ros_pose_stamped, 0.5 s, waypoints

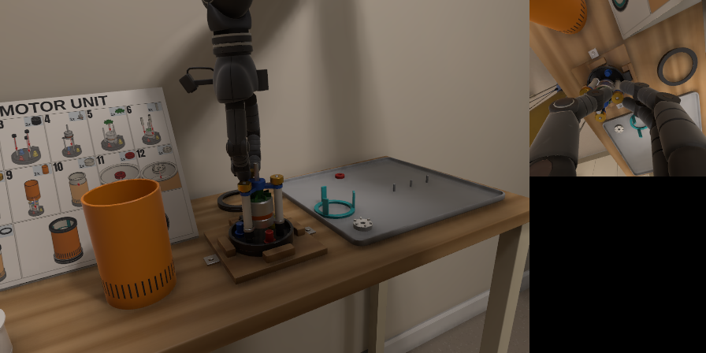R 585 -57 137, -1 -1 -100, 67 -74 0, 14, tips 0 -21 176, 15 12 176, -15 19 178. Base. Camera 163 308 307, 68 -66 -32, -71 -70 -7
pose: {position: {x: 0.5849, y: -0.0573, z: 0.1369}, orientation: {x: 0.933, y: 0.359, z: -0.004, w: 0.002}}
gripper: {position: 0.0135}
thumb: {thumb_x: 0.0000, thumb_y: -0.0206, thumb_z: 0.1764}
index: {index_x: 0.0152, index_y: 0.0121, index_z: 0.1764}
middle: {middle_x: -0.0152, middle_y: 0.0189, middle_z: 0.1781}
base: {forward: 0.0000, left: 0.0000, turn_left: 0.000}

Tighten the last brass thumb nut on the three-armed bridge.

pose: {position: {x: 0.5863, y: -0.0600, z: 0.1366}, orientation: {x: 0.982, y: 0.187, z: -0.001, w: 0.002}}
gripper: {position: 0.0001}
thumb: {thumb_x: 0.0000, thumb_y: -0.0076, thumb_z: 0.1712}
index: {index_x: 0.0152, index_y: 0.0058, index_z: 0.1739}
middle: {middle_x: -0.0152, middle_y: 0.0080, middle_z: 0.1739}
base: {forward: 0.0001, left: 0.0000, turn_left: 0.000}
